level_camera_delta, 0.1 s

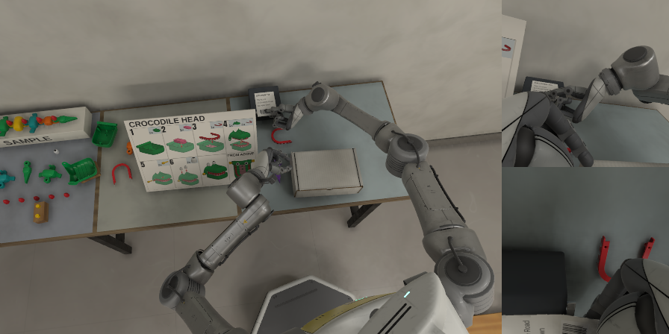R 46 1127 699, -94 19 29, 5 90 -42, 0, tips 17 43 134, 19 55 135, 7 47 75, -10 44 67. L 103 1055 461, 76 64 15, 19 0 -98, 5, tips 16 -35 134, 17 -65 135, 7 -47 80, -11 -43 71. Base. Camera 1209, -2 92 39, 100 2 0

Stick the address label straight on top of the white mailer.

R500484496500500500500t501509497i501492497m500500497r500500497 L500500500500500500501t501500500i500500501m500500500r500500500 B500500500
